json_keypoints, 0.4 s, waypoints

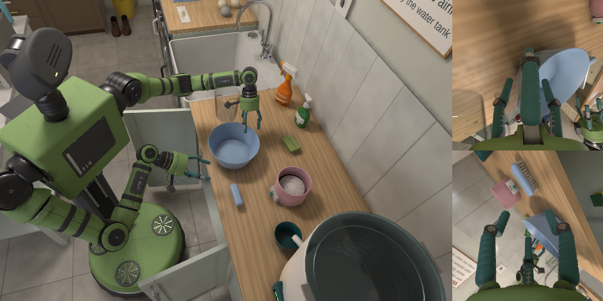R 371 221 1019, 74 44 -52, -43 -30 -85, 67. L 404 536 985, 28 -34 -90, 80 -43 41, 67. Camera 684 -251 1969, -25 52 -82, 87 49 4
{"right": {"points": [282.9, 169.1, 1081.1, 389.7, 234.3, 1056.0, 352.8, 208.4, 981.8]}, "left": {"points": [370.6, 576.6, 1092.6, 438.8, 517.7, 1002.4, 369.2, 555.1, 966.9]}}

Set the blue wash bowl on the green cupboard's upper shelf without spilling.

{"right": {"points": [283.0, 169.2, 1081.0, 389.8, 234.4, 1055.9, 352.9, 208.4, 981.7]}, "left": {"points": [369.0, 566.8, 1071.6, 423.4, 513.4, 974.9, 378.6, 537.6, 952.3]}}
